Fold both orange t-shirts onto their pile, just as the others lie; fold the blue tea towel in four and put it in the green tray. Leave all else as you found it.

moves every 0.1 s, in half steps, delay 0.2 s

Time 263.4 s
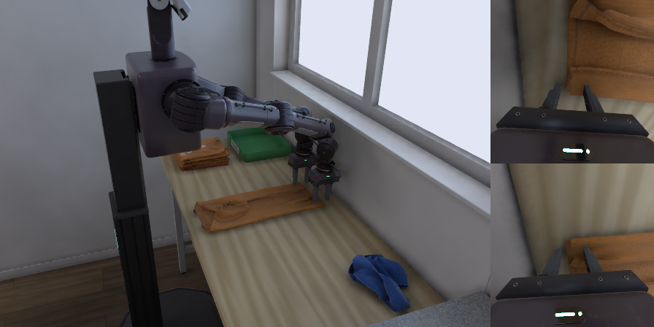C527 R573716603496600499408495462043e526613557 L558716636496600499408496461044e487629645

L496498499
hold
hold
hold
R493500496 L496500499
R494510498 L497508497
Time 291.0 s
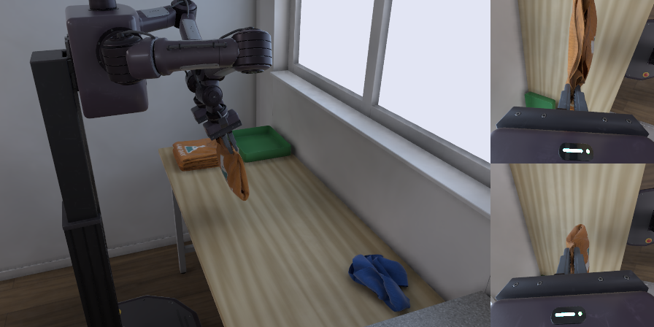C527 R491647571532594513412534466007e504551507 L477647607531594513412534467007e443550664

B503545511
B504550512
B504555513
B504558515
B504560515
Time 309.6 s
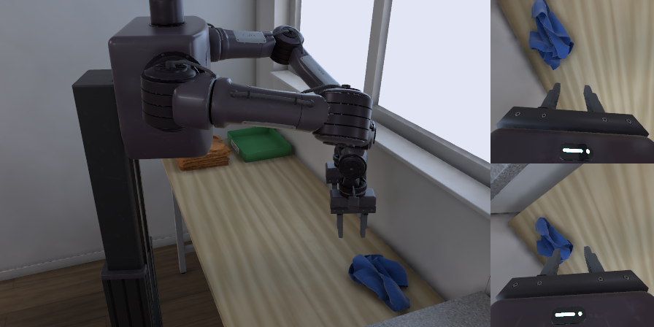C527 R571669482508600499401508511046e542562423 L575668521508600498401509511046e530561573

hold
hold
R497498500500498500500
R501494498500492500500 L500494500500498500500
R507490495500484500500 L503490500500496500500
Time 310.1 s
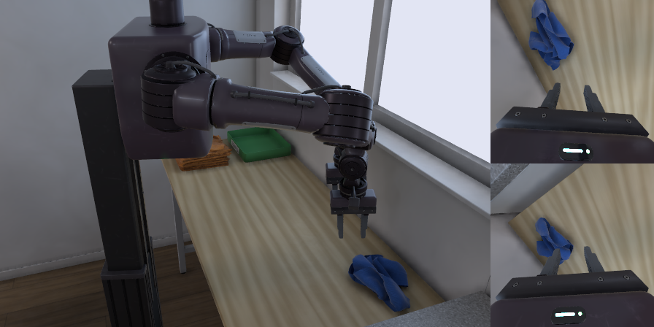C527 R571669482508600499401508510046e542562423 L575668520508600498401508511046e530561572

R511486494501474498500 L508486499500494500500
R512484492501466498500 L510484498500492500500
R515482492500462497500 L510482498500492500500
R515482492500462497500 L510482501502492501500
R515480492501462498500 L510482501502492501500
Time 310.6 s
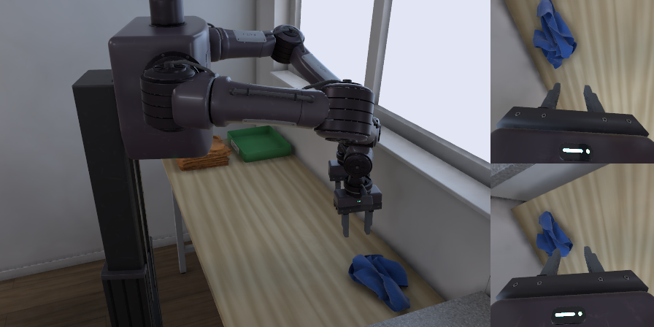C527 R575665480509600501402509484046e542558422 L578665520508600499400508505046e530560572

R515482492501462498500 L511482499500492500500
R515482492498464499500 L510482501500492500500
R515484495498464499503e502478504 L510482501500492500497
R515484495501462498500e500478503 L508484499502492501500
R517484493501462498500 L508484499500492503500
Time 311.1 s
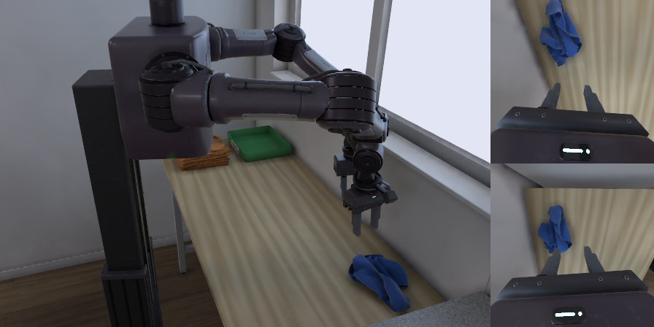C527 R579661479509599504412510454046e542554420 L581661520508600500400508498046e531559571

R518484492501464498500 L508484499500492500500
R517484493501464498500 L510486501500492500500
R515484492500462497500 L510486501500494500500
R515486492500462497500 L510484501502492501500
R515486495500464500500e500498506 L508486499502492501500
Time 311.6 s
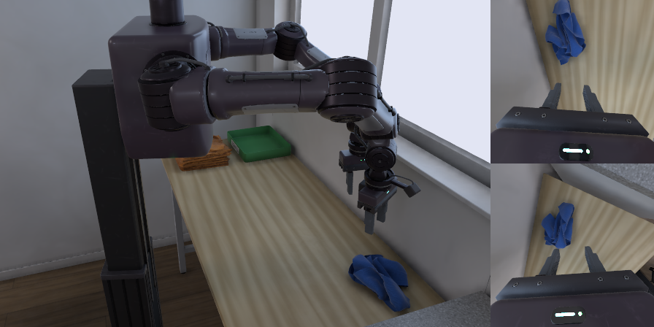C527 R585657477508599508434512426049e541549419 L584657520506600500401506490043e532557569

R517486493500464500500e500502506 L508486499500492500500
R517488493500462497500e501498508 L508488499500492500500
R517486493500462497500e502504507 L510488501500492500500
R517486496501462498500e503512508 L508488499500492500500
R517490493501464498500 L507488501502492501500
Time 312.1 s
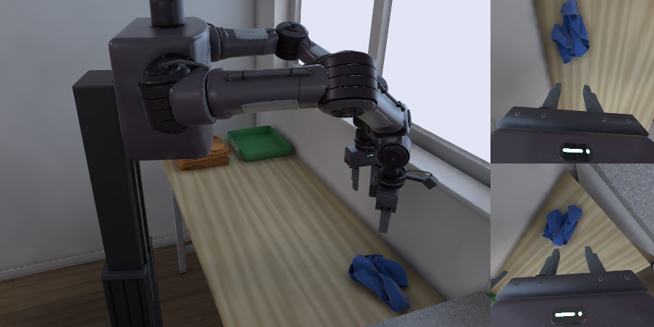C527 R591653475506599511468512406049e541546420 L588654520506600501402506482043e533556566

R515490495500464494500 L508490499500494503500
R515488495499464492500e500504506 L508490499499496502500
R515490495499464492500e502510504 L507490501
R517490493501464493500 L507488501500496500500
R518488495501462493500e502504507 L508488499
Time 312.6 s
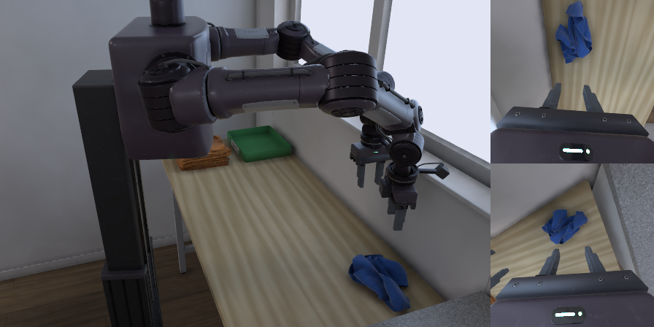C527 R596651474507599513503513401049e541546419 L591651521504600502403504477043e533556563

R517490493499462492500e502510507 L506492500499496502500
R517490493499464492500 L507490501499496502500
R517490496499464492500 L510488501499496502500
R517490496499464492500e502508507 L508490499500496500500
R517490496501464493500 L506492500500496500500
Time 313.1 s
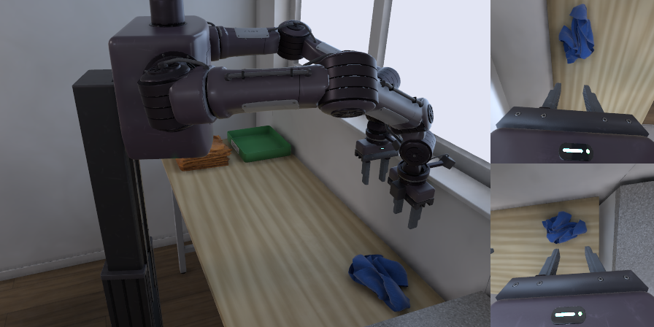C527 R601649472508598516535512407049e541546419 L594649520503600501404503474043e534555561

R518492495501464493500 L507492501500496503500
R518490495501464490500e502508510 L507490501
R517492496501464490500e503510508 L506492500500496500500
R517492496501464493500e504510520 L506492500500496500500
R517492496501462493500e504514520 L506492500499496502500
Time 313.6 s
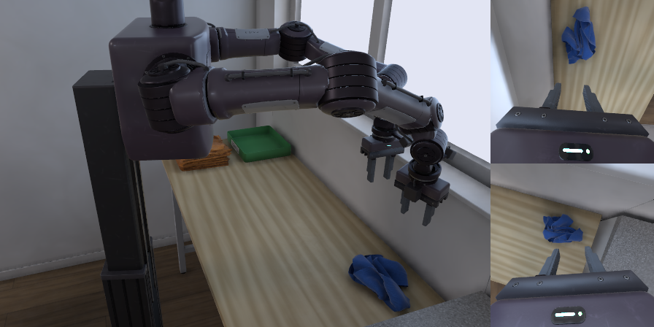C527 R607647471510598519566508425049e541546419 L597647520502600501404502471043e535555557

R515494495499464492500e504516514 L504494501499496502500
R518492495499464492500e504514520 L507492501500496500500
R517494496499464492500e504518522 L506494500500496500500
R513494498501472493500 L504494501
R507496498501480496500 L500496503499498502500
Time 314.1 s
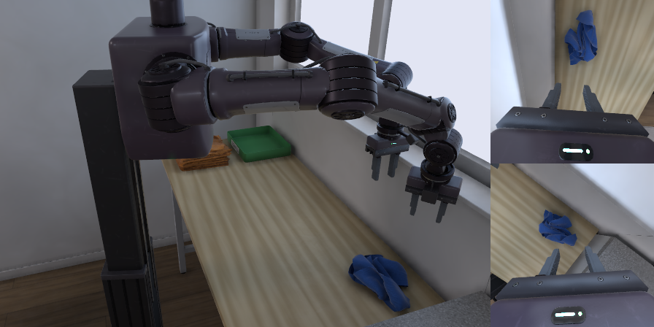C527 R613645470509597523590502456049e542548422 L601645520501600500406501466043e535555552

R501498498500490497500
hold
hold
R496498499500500500500
hold
hold
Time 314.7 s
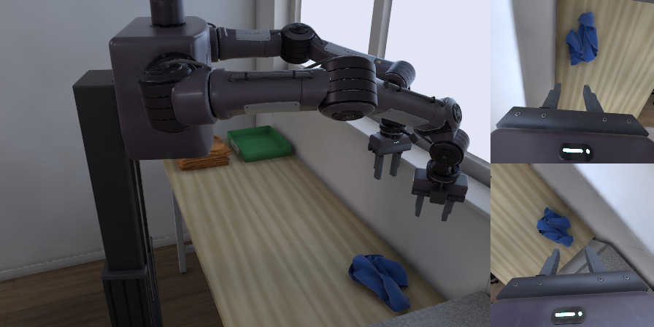C527 R615645470509597524593500464049e542549423 L601645520500600500406500466043e535555551

L493500505
hold
R496498502
hold
L494498500
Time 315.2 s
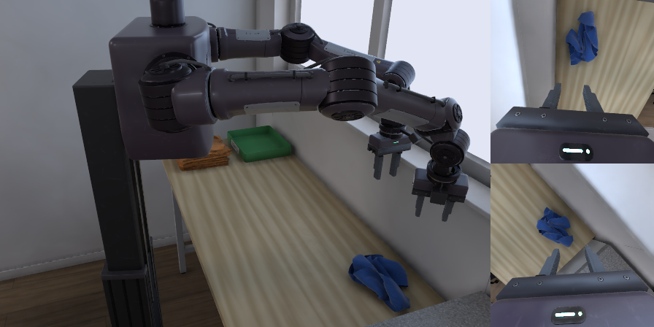C527 R615645470509597524593500464049e542549423 L601645520500600500406500466043e535555551

R496502499 L494500500
R496508499e502518513 L494508500e502512483
R496518499e502530513 L493520502e502522486
R496530499e502538513 L494530500e500536484
R496540499e502546515 L496540502e500546484
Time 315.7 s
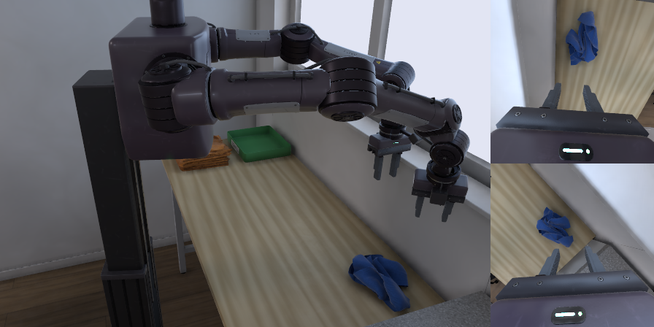C527 R615646470509597524593500464049e542551423 L601647520500600500406500466043e535557551

R496538502e502546515 L494540500e500544484
R496532502e501540514 L493532502e501536487
R494528500e501538511 L493528502e501534487
R494530500e502542513 L493532502e501540487
R496528499e501540514 L494530500e502540486
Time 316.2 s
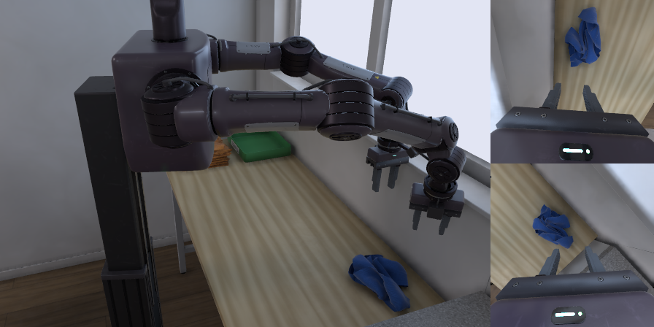C527 R615657470509597524593500464049e542561423 L601657520500600500406500466043e535567550

R497532500e501542514 L496532502e500542484
R497538500e501548514 L496538502e500546484
R496538499e501546511 L493538502e501544487
R496534499e501542511 L493534502e501540487
R496530499e501540511 L493530502e501536487
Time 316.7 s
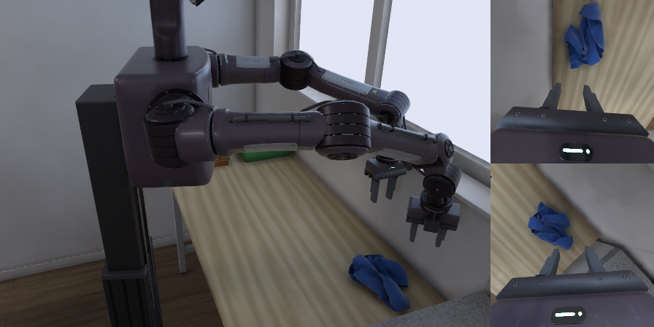C527 R615666470509597524593500464049e542569423 L601666520500600500406500466043e535575550

R494530500e502542513 L494532500e502540486
R494530500e501542511 L494530500e501540487
R497534500e502544513 L494534500e502542486
R497534500e502544513 L496534502e502542486
R497534500e502544513 L496536502e502544486
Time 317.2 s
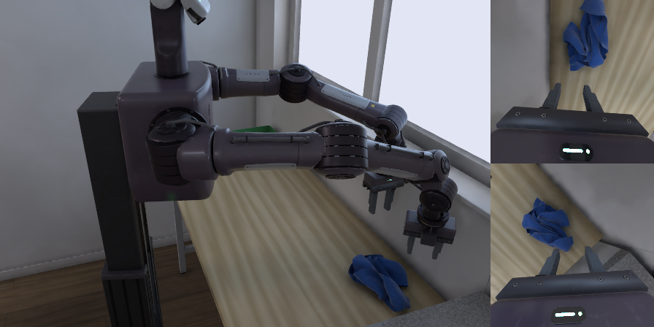C527 R614675470509597524593500464049e542578423 L601675520500600500406500466043e535584550

R496538499e502548513 L496538502e501546487
R496536499e502548510 L493536502e501544490
R496536499e501546511 L493536502e501544490
R496538502e502546513 L494538500e502546486
R496536502e502546513 L494536500e502542486
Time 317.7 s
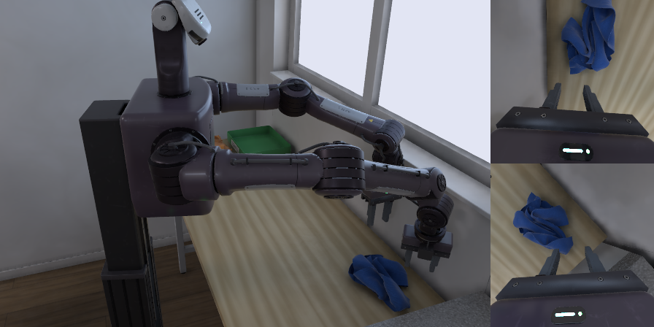C527 R615686470509597524593500464049e542589423 L601686520500600500406500466043e535595550

R497530500e501540511 L494530500e501538487
R496520499e501534508 L496520502e501534490
R496508499e499524510 L496510502
hold
hold
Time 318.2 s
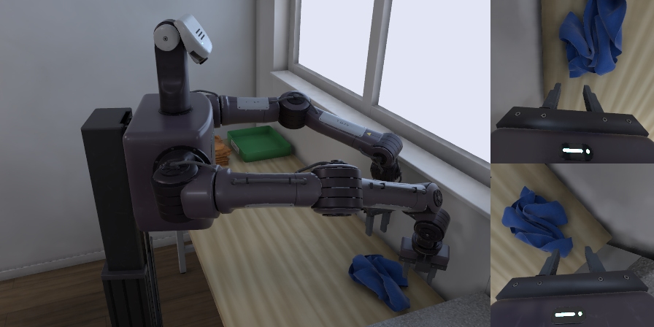C527 R615695470509597524593500464049e542598423 L601695520500600500406500466043e535604551

R494502500
hold
hold
R497506500 L495508503
R497520503 L495520503
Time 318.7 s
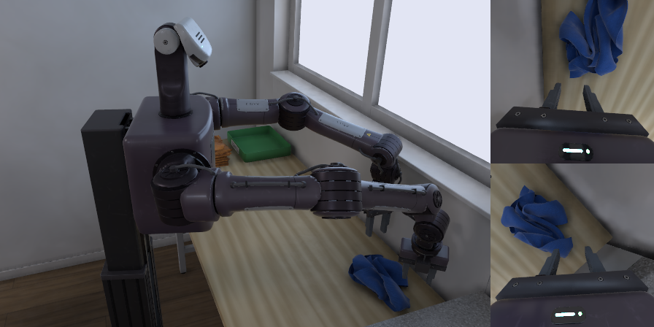C527 R615695470509597524593500464049e542599423 L601695520500600500406500466043e535605550

R500536506 L496534505
R502548507 L497548503501500498500
R501550508e504554535 L497550503
R500544506 L497544503
R497538503 L496536505
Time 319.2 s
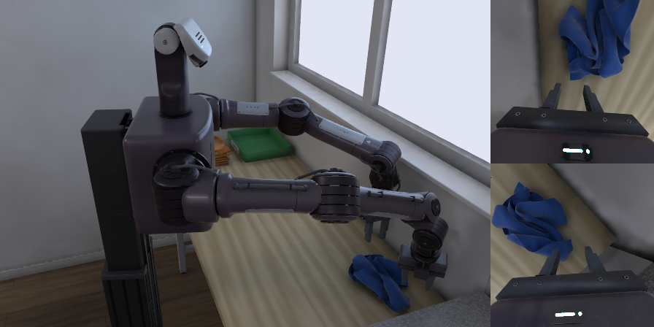C527 R615704471509597524593500464049e542607428 L601704521500600500406500466043e535611548

R496530502 L493532502
R494526500 L493528502
R496524502 L494524500
R494522500 L494520500
R496516499 L493516502
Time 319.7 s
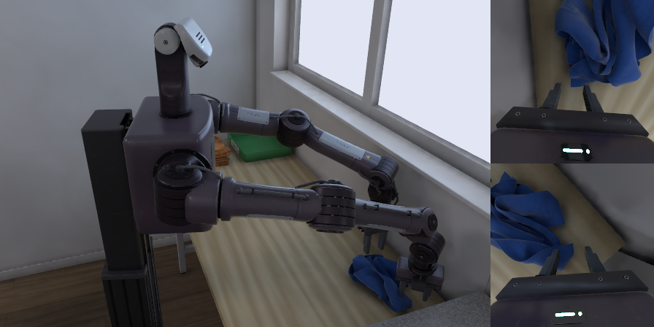C527 R616713472509597524593500464049e542613431 L602713521500600500406500466043e535616544

R496510499 L492512501
L490506502
R494500500 L492500503
hold
L493498502
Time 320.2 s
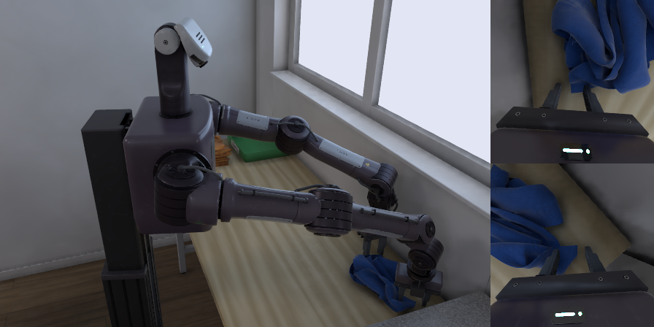C527 R616717472509597524593500464049e542616433 L602718521500600500406500466043e534620541

hold
hold
R496502499 L492502501
R494508500 L493510502
R494510500 L492512503
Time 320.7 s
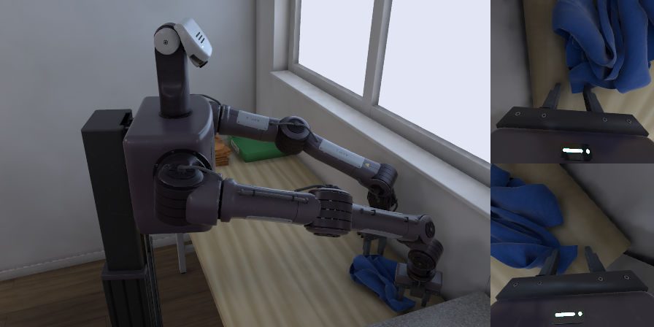C527 R616717472509597524593500464049e542617434 L602718521500600500406500466043e534620541

R494508500 L492506501
R496506502 L490504502
hold
L492504501502500501500
hold
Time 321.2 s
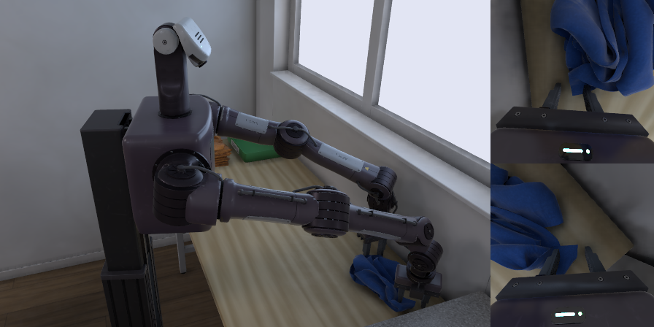C527 R616719472509596525593500464049e541619436 L602720521501600500406501466043e533622538

R496508499498500499500
R496506499498500499494 L492504501500500500493
R494506500 L490504502
R492506501498500499487 L489504501500500500487
R490506502 L487504499
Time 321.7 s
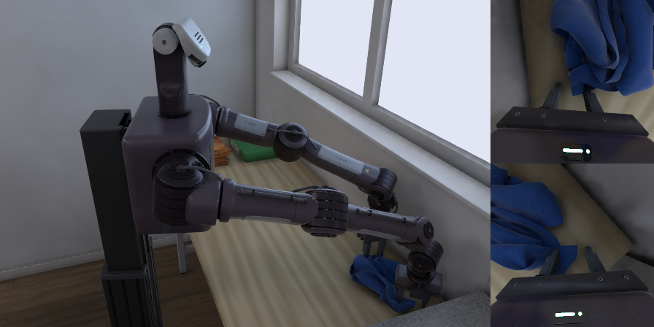C527 R616719472508597524593501464049e541619437 L602720521500600501406500466043e533623535

R490506502498500499484 L484504500501500498484
R492506501 L486504501
R492504501500500497493 L489504501500500500495
R489506501 L487506499
R490506499500500500492 L487504499500500500493
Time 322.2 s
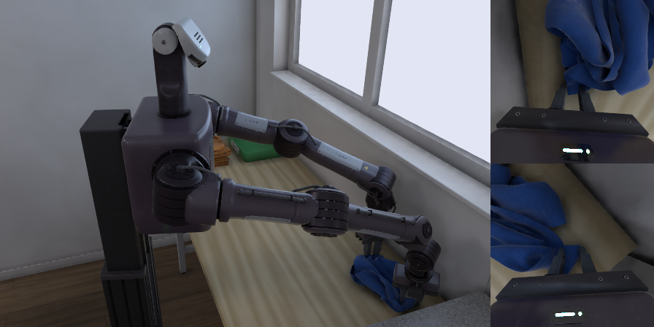C527 R615719473508597524594501465028e541618436 L601720521500600501406500466023e534622539

R489506501 L487504499
R492506501498502499495 L489504501501500498496
R489506501 L486504501
R487506502500500500495 L487506499500500500500
R486506501500500500495 L487504499
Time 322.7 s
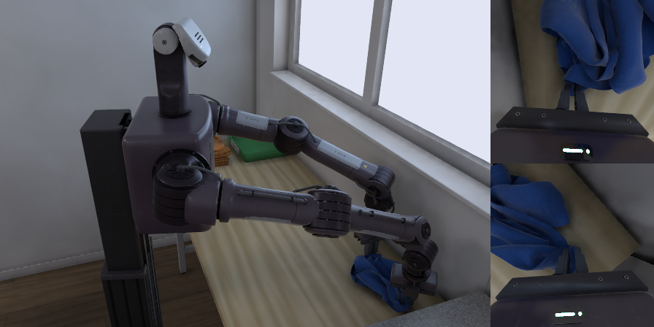C527 R614719474509597524593500464010e542617433 L599720520500600501406500466008e534621543

R487508502499500502495 L486504498
R489508501499500502495 L487506499
L489504501
R492506501
hold
